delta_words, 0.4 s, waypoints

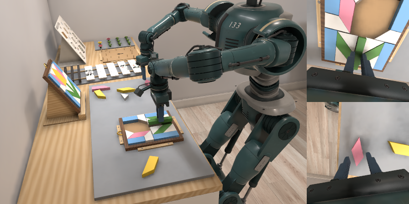R -58 580 1384, -1 100 1, -80 0 -59, 44. L -5 580 960, 0 100 0, -23 0 97, 17. Base. Camera 645, -3 47 88, 100 6 0

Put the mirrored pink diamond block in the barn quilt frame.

R down 23 away 2 tipnear 1 L down 13 tipright 1 close 17 B500500500
